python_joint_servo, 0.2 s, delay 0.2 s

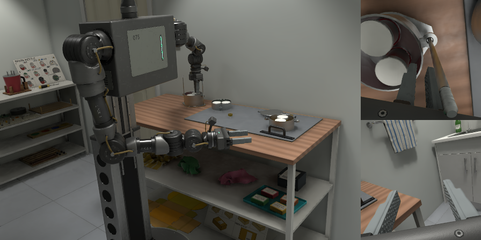R joints -1 -5 -46 91 9 -4 -4, 476 137 932, 80 61 0, 61 -80 0, 64. L joints 89 131 -129 58 -55 20 -99, -185 777 903, -1 0 -100, 84 -54 -1, 14. Torso joints 829. Base. Camera 1043 -1014 1438, -58 75 -32, 80 59 -7
right.servo_j([-0.012, -0.087, -0.804, 1.597, 0.155, -0.065, -0.078])
right.gripper.move(0.064)
left.servo_j([1.550, 2.290, -2.259, 1.013, -0.954, 0.353, -1.731])
left.gripper.move(0.014)
torso.move(0.829)
base.move(0.000, 0.000, 0.000)

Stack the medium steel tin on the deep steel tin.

right.servo_j([-0.011, -0.089, -0.804, 1.594, 0.155, -0.066, -0.079])
left.servo_j([1.392, 2.344, -2.014, 1.334, -1.042, 0.239, -1.523])
